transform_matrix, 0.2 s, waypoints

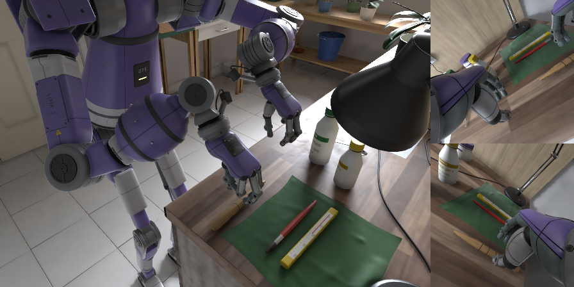R 460 -55 229, 0 0 -100, 100 3 0, 35, tips 15 22 124, 24 72 126, 6 71 126, -10 40 66. L 414 149 245, 0 0 -100, -100 -1 0, 29, tips 15 -25 124, 24 -69 125, 6 -69 125, -10 -40 66. Base. Camera 729 -407 675, -56 58 -59, 71 70 0
right matrix: -0.026 1.000 -0.004 0.460 1.000 0.026 0.001 -0.055 0.001 -0.004 -1.000 0.229; gripper: 0.035; thumb: 0.015 0.022 0.124; index: 0.024 0.072 0.126; middle: 0.006 0.071 0.126; ring: -0.010 0.040 0.066
left matrix: 0.012 -1.000 0.000 0.414 -1.000 -0.012 -0.003 0.149 0.003 0.000 -1.000 0.245; gripper: 0.029; thumb: 0.015 -0.025 0.124; index: 0.024 -0.069 0.125; middle: 0.006 -0.069 0.125; ring: -0.010 -0.040 0.066
base: 0.000 0.000 0.000

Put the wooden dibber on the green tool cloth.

right matrix: -0.027 1.000 -0.005 0.460 1.000 0.027 0.004 -0.057 0.004 -0.005 -1.000 0.209; gripper: 0.034; thumb: 0.015 0.023 0.124; middle: 0.006 0.071 0.125
left matrix: 0.012 -1.000 0.001 0.414 -1.000 -0.012 -0.002 0.148 0.002 -0.001 -1.000 0.245; thumb: 0.015 -0.026 0.124; ring: -0.010 -0.041 0.065
